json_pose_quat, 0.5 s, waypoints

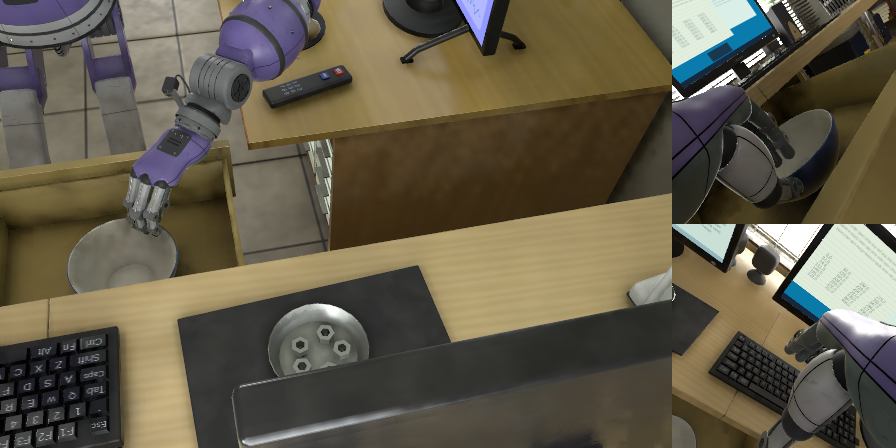R 559 50 410, 0 0 -100, 100 0 0, 96, tips 15 -12 123, 21 106 124, 4 106 125, -13 107 122. L 445 163 78, 35 -31 -88, -67 58 -47, 20, tips 15 -29 124, 21 -64 126, 4 -64 125, -12 -65 121. Camera 1075 265 853, -58 16 -80, 23 97 4
{"right": {"position": [0.559, 0.050, 0.410], "rotation": [0.000, 0.707, 0.707, 0.000], "gripper": 0.096, "thumb": [0.015, -0.012, 0.123], "index": [0.021, 0.106, 0.124], "middle": [0.004, 0.106, 0.125], "ring": [-0.013, 0.107, 0.122]}, "left": {"position": [0.445, 0.163, 0.078], "rotation": [0.099, -0.403, 0.883, -0.220], "gripper": 0.020, "thumb": [0.015, -0.029, 0.124], "index": [0.021, -0.064, 0.126], "middle": [0.004, -0.064, 0.125], "ring": [-0.012, -0.065, 0.121]}}

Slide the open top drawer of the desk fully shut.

{"left": {"position": [0.412, 0.181, 0.150], "rotation": [0.112, -0.332, 0.889, -0.294], "middle": [0.004, -0.065, 0.125]}}
